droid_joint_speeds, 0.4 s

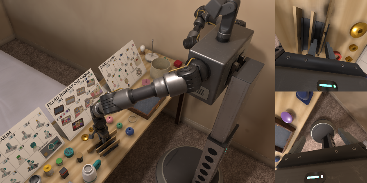R joints 75 39 -125 134 -64 -38 -144, 280 -267 181, 0 0 -100, -58 -81 0, 110. L joints 65 44 -124 64 -37 4 19, 473 478 40, 0 -1 -100, 99 -14 0, 27. Torso joints 932. Base. Camera -267 1065 1410, 43 -56 -71, -78 -62 1

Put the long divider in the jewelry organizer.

[0.00, 0.00, 0.00, 0.00, 0.00, 0.00, 0.00, 0.00, -0.01, 0.00, 0.00, 0.00, 0.01, -0.02, 0.00, 1.00, 0.000, 0.000, 0.000, 0.000]
